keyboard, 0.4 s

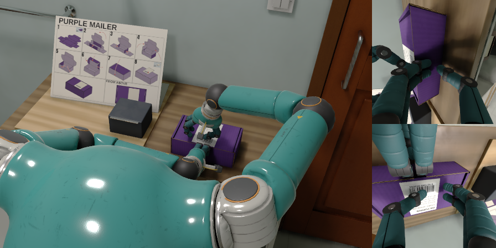R 77 906 1028, -17 92 37, -95 -25 20, 31, tips 0 -23 143, 12 26 147, -12 25 146. L 88 954 970, 25 55 80, -17 84 -52, 10, tips 0 14 145, 12 -13 146, -12 -13 147. Base. Camera 995, 2 64 76, 100 -4 0

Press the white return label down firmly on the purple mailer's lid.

R> d1 r19 z7 thumb 0 -3 1
